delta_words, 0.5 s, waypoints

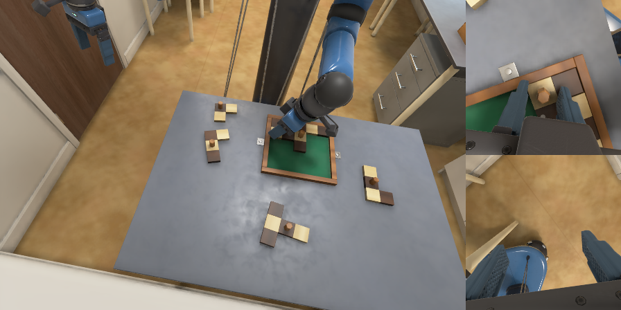R -364 449 601, -11 99 -9, -81 -4 59, 94. L 170 547 424, -29 93 23, 63 0 77, 39. Base. Camera 580, 5 86 51, 100 -6 0

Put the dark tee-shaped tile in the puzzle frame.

R right 0 L up 16 near 6 ccw 2 open 1 B500500500
